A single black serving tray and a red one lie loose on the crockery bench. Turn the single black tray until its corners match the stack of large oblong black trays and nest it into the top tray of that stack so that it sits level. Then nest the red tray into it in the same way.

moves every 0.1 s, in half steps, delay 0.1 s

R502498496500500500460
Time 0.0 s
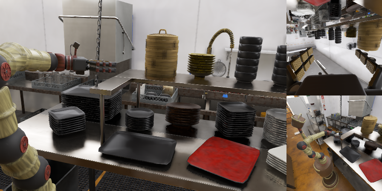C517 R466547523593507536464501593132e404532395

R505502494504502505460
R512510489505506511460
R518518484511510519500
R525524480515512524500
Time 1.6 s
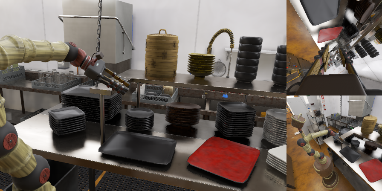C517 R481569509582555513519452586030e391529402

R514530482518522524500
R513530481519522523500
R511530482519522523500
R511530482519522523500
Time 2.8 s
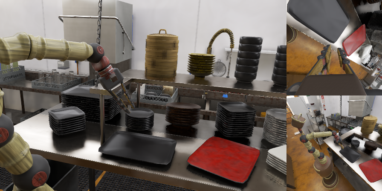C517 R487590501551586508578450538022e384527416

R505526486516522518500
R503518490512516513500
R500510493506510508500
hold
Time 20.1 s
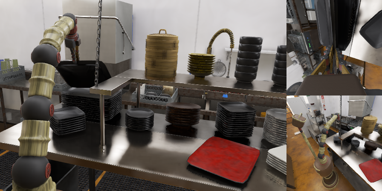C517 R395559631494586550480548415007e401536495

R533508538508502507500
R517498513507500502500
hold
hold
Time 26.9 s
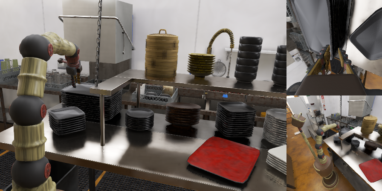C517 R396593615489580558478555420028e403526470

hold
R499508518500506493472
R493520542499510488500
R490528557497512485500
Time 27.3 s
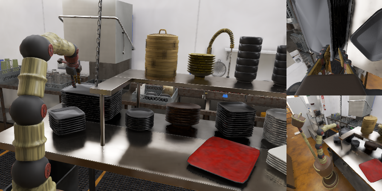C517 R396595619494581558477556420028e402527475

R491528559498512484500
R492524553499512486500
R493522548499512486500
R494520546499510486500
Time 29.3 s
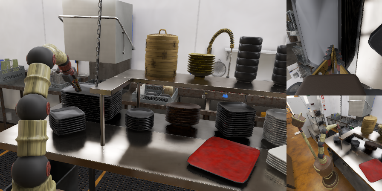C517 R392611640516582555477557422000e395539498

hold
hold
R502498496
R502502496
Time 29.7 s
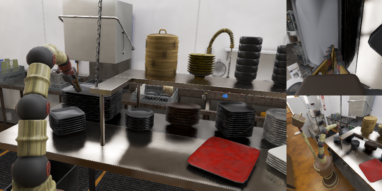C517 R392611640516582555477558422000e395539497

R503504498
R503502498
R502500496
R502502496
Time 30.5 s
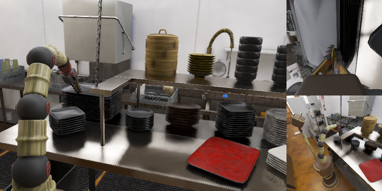C517 R392613640516582555476558422000e395539498

R502496496
hold
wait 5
R504496495500502500500
R504496492
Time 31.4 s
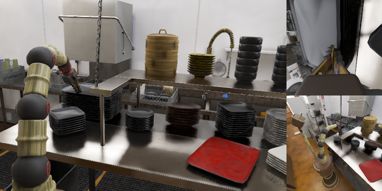C517 R392613640516582555476558422000e395539498

R505496489
R505496489
R506496491
R504496492
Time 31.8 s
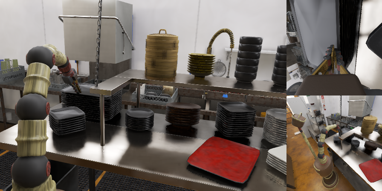C517 R393613638517582555476557422000e395539497

R504496492
R503496490
R505496489
R505498489
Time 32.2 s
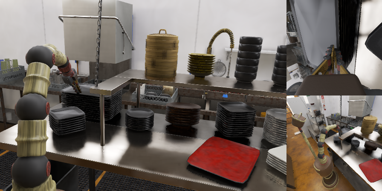C517 R393612637517582555476558422000e395538496

R505498489
R505498489
R505498489
R503498488
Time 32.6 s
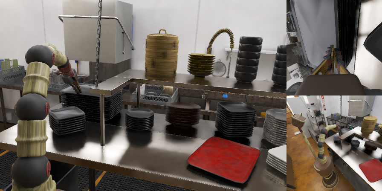C517 R394612636517582555476558422000e395537494

R503498488
R503500488
hold
hold
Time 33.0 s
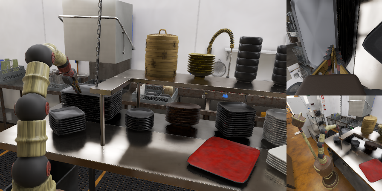C517 R394612635517581556476558422000e395536493

R504500495
R504490495
R504476495500500500510
R505452484500500500500
R508432467500500500522
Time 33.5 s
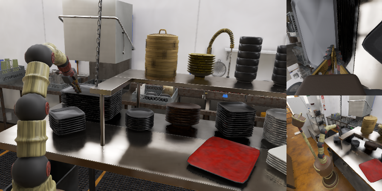C517 R394610635517582555476558422000e396536492

R511420440
R512422422500500500525
R511434420
R509454434
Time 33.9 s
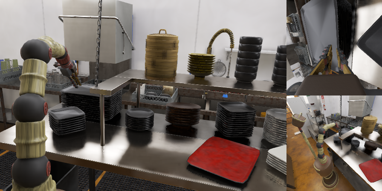C517 R395596624517581556476558422019e397530480

R506480464
R503496490
hold
hold
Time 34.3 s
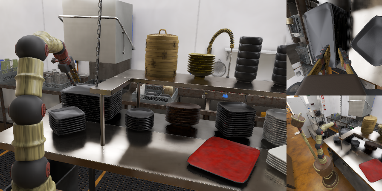C517 R396590615517582555476558422028e398527473

R502494493
hold
R503492490
R502494493
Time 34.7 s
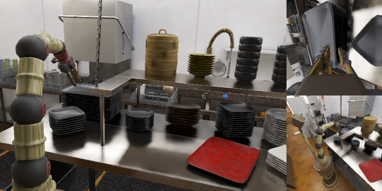C517 R396590615517582555476558422028e398527472

R502496496
hold
hold
hold
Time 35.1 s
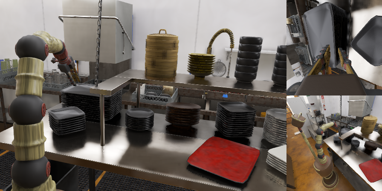C517 R396590615517582555476558422028e398527472

R508486470497498500494
R513476443493496498500
R518464415490492497500
R523462399486490495500
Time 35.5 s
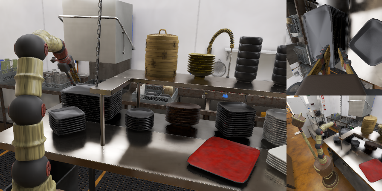C517 R397588610517583554478556420028e399525468

R527460391485490493500
R525462392485488493500
R527464394486488495500
R527466394485488496500
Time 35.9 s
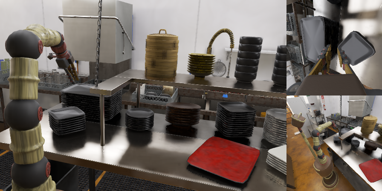C517 R401580588516586548487550414022e401521450

R530466392484488495500
R533466392484488495500
R535466392486490495500
R538468393486490495500
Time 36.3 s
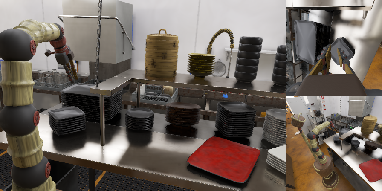C517 R407574566515590541497542409022e403520433

R545472393485488493500
R553476397484488492500
R564480404483488490500
R574486411482490489500
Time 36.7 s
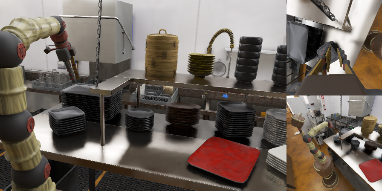C517 R416568544516592535506534406022e402522417

R585492420482490489500
R597500429481492487500
R605506441481492487500
R608510451481492487500
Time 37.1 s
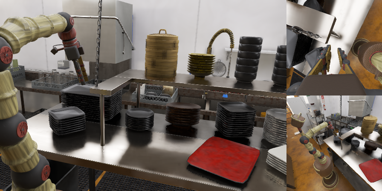C517 R432567527520595525516522404022e397523411

R612514463481492487500
R614520474481492487500
R617526484479492488500
R617528491479492488500
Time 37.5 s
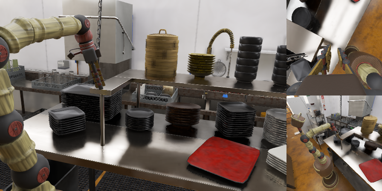C517 R455570519526595514524508403022e393522417

R615530498481492487500
R614532504482490489500
R610536509480488490500
R609538517481488491500
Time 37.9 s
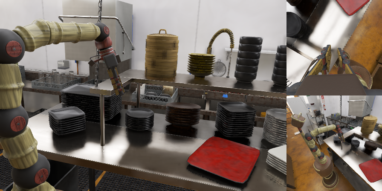C517 R478577519532595503530493405022e398521431

R605542525481488491500
R603544529479488491500
R599546534479488491500
R598548535481488491500
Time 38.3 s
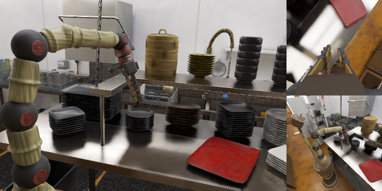C517 R503587525537592491539476411022e414522452

R596550537481486491500
R593550536480486490500
R591552537480486490500
R591554537480486490500
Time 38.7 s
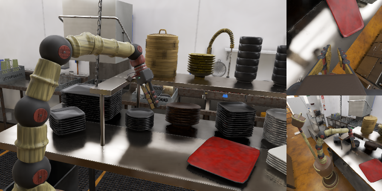C517 R523598533543589481545461420022e428528468

R590556536479486491500
R588560532479486491500
R587564528479486491500
R585568525479486491500
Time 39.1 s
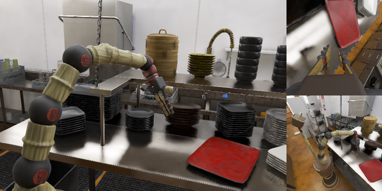C517 R540609540548584473550449430022e439536479

R581572520477486492500
R581576516475486493500
R577580508475488493500
R572582500475488493500
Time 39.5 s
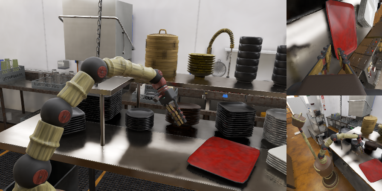C517 R557624545554576464554436445022e451549492

R555568494479490495500
R536546491485492496500
R514520492
hold
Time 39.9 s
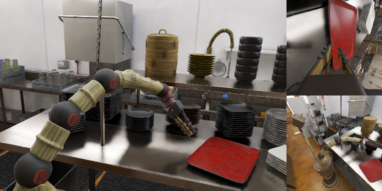C517 R570638545558569457555428458022e460561500

R496496498
hold
hold
hold
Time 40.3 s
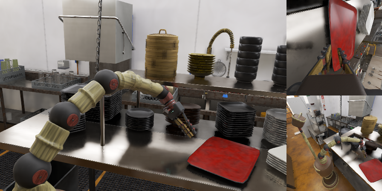C517 R570639545559568457555427459022e461561500

R497496500
R496498501
R494500505
hold
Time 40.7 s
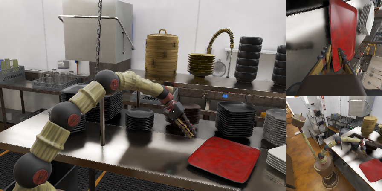C517 R570640545559568457555427459022e461562501

hold
hold
hold
R499506491498500497500
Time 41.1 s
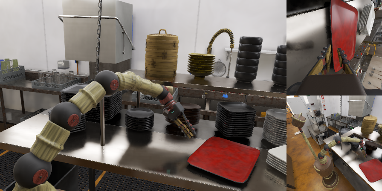C517 R570640546559568457555427459022e461562501

R503516488494500492500
R505528484492500489500
R509534481491500487500
R508538477489500485500
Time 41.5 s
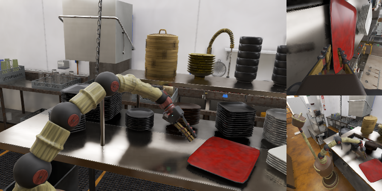C517 R572645544563563454551422463022e461564502

R511536477489500485500
R515532477493498490500
R522524476
R527516473
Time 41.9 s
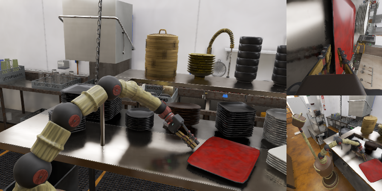C517 R575653540568555451544416468022e463569504

R527508476
R522500479
R515498484
R507498490
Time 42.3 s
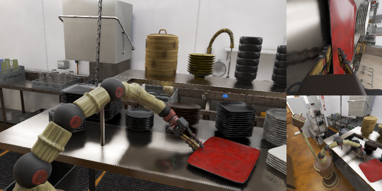C517 R581655535568555451544416468021e467570502

hold
hold
R499498496502500499479
hold
hold
